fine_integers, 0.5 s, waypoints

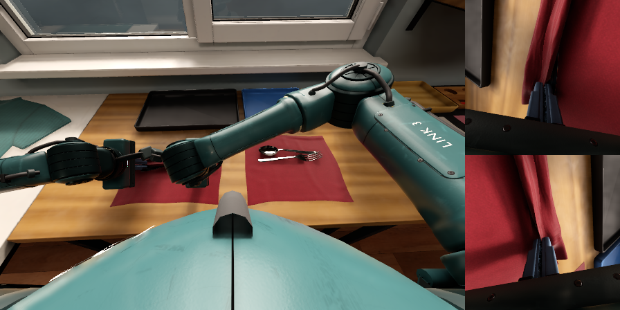R 398 83 24, 58 0 -82, 81 3 58, 2. L 393 262 24, 56 -1 -83, -83 -3 -56, 2. Base. Head 0 52. Camera 105 0 432, 62 0 -78, 0 -100 0
39805,8305,2433,18363,18966,5908,163,39289,26157,2418,-19155,18562,-6013,183,0,0,0,7,8994

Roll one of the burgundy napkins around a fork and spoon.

39631,8313,2509,18394,19004,5845,2163,39113,26150,2681,-19159,18567,-6005,2183,-9,1,0,7,8983
